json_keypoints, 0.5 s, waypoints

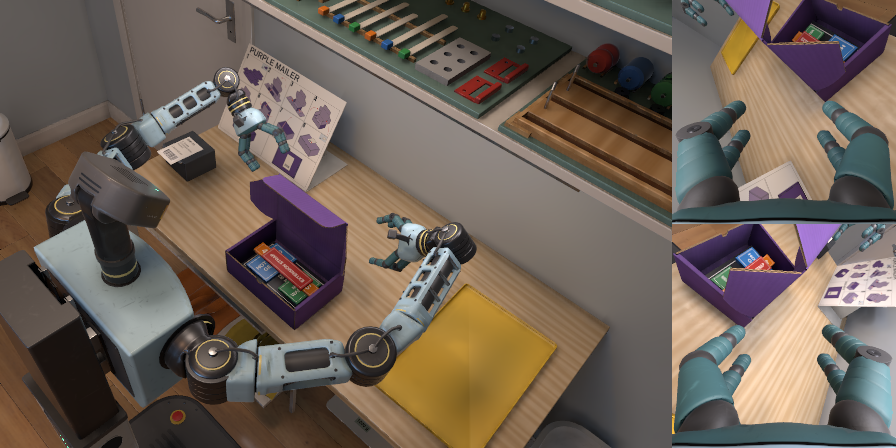R 587 -205 1010, 0 77 -64, 69 46 56, 80, tips 19 -48 131, 19 48 131, -19 47 131, -19 -48 131. L 590 199 1010, -1 -76 -65, -68 48 -56, 79, tips 19 48 131, 19 -48 131, -19 -48 131, -19 48 131. Base. Camera -202 -689 2031, 53 43 -73, 69 -72 8
{"right": {"points": [586.9, -297.3, 1087.0, 553.0, -227.9, 982.5, 621.4, -181.9, 1038.4], "thumb": [18.5, -48.1, 131.1], "index": [18.6, 47.6, 131.0], "middle": [-18.6, 47.3, 131.4], "ring": [-18.6, -47.6, 131.4]}, "left": {"points": [590.7, 290.2, 1087.8, 556.0, 222.3, 982.7, 623.6, 174.9, 1037.9], "thumb": [19.0, 47.9, 131.2], "index": [18.6, -47.6, 130.9], "middle": [-18.6, -47.8, 130.9], "ring": [-18.6, 47.8, 130.8]}, "base": [0.0, 0.0, 0.000]}

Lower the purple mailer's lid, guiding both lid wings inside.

{"right": {"points": [572.8, -266.7, 1065.7, 538.9, -197.5, 960.9, 607.7, -151.2, 1017.2], "thumb": [18.2, -48.7, 130.4], "index": [18.6, 47.9, 131.0], "middle": [-18.6, 48.2, 131.2], "ring": [-18.6, -48.3, 131.2]}, "left": {"points": [575.2, 258.8, 1067.9, 540.4, 191.2, 962.5, 608.3, 143.5, 1017.9], "thumb": [19.0, 48.8, 131.0], "index": [18.6, -47.9, 130.9], "middle": [-18.6, -48.5, 130.6], "ring": [-18.6, 48.4, 130.6]}, "base": [0.0, 0.3, 0.000]}
